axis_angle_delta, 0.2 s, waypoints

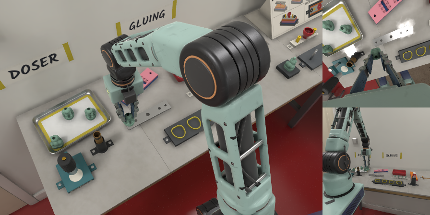R 487 42 132, 0 1 -100, -10 -100 -1, 26. Base. Camera 37 204 906, 45 -29 -84, -52 -85 1

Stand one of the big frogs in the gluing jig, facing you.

position: -2.8 -4.3 -0.2; rotation: 0.08 0.11 -0.99 2.6; gripper: 1.7
base: 0.0 0.0 0.0
